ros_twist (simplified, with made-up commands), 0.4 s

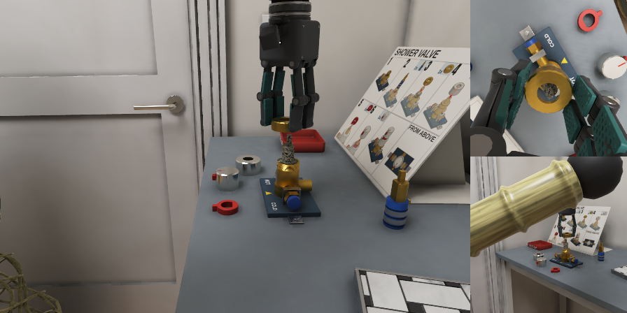R 726 -427 162, 1 0 -100, -31 95 0, 49. Base. Camera 429 -877 278, 38 86 -33, 91 -41 -1

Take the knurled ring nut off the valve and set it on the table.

twist: {linear: {x: -0.163, y: -0.132, z: -0.002}, angular: {x: 0.00, y: 0.00, z: -0.30}}
gripper: {position: 0.039}
cmd_vel: {linear: {x: 0.000, y: 0.000}, angular: {z: 0.000}}
